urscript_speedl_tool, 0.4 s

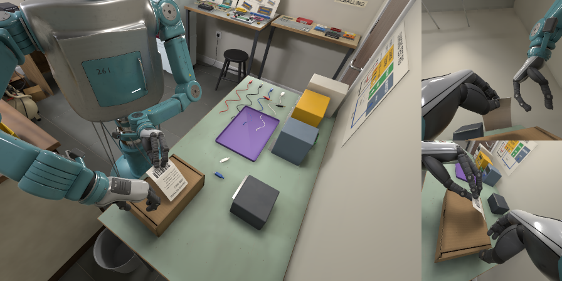R -149 507 218, 0 100 0, 98 0 19, 37, tips 15 19 125, 21 70 125, 4 71 125. L -118 482 330, 30 32 -90, -53 84 12, 0, tips 15 -41 124, 22 -51 125, 4 -56 125. Base. Camera 644, 5 74 67, 100 -7 0

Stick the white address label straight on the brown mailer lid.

speedl(in_tool([0.000, 0.000, 0.000, 0.00, 0.00, 0.00]), a=5) # right
rq_move(194) # right
set_thumb([0.000, 0.013, 0.000]) # right
set_index([0.000, -0.015, 0.000]) # right
set_middle([0.000, -0.012, 0.000]) # right
speedl(in_tool([0.013, 0.011, -0.003, 0.00, 0.01, -0.01]), a=5) # left
rq_move(255) # left
set_thumb([0.000, 0.000, 0.000]) # left
set_index([0.000, 0.000, 0.000]) # left
set_middle([0.000, 0.000, 0.000]) # left
set_base([0.000, 0.000, 0.000])
